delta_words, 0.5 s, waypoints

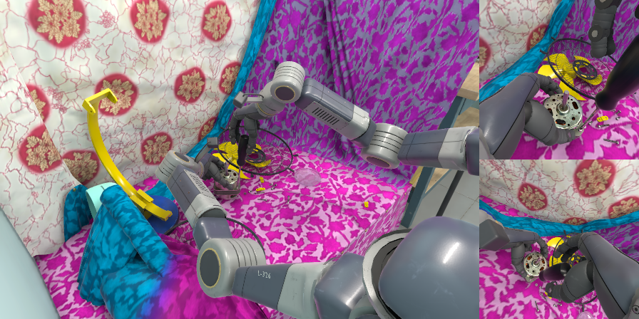R 0 487 737, -12 99 -9, -54 1 84, 47, tips 15 15 124, 24 77 126, 6 78 125, -10 40 66, -21 39 60. L -52 614 754, 62 76 18, 27 0 -96, 68, tips 15 -6 125, 23 -88 125, 6 -89 126, -11 -43 56, -22 -42 51. Camera 675, -1 59 81, 100 2 0

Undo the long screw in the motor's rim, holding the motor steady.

R tipnear 2 cw 18 tipright 2 close 1t500500500m500500500r500500500l500500500 L up 1 near 1 tipaway 0 close 15t502457491i499521498m500523495r501500501l501501501
